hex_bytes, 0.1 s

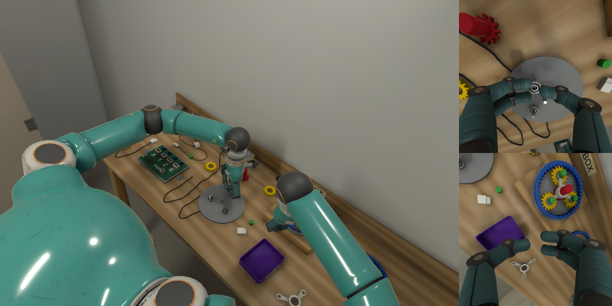R 222 639 411, 23 94 24, 94 -28 21, 14, tips 0 -16 129, 12 15 130, -12 15 130. L 71 746 607, 0 100 0, 29 0 -96, 10, tips 0 14 129, 12 -13 131, -12 -13 130. Base. Camera 782, 6 68 73, 100 -9 0

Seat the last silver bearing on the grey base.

800800800800800800E378008008008008008008008008008017FE809800800800F6D800800800800800800800800800800800800
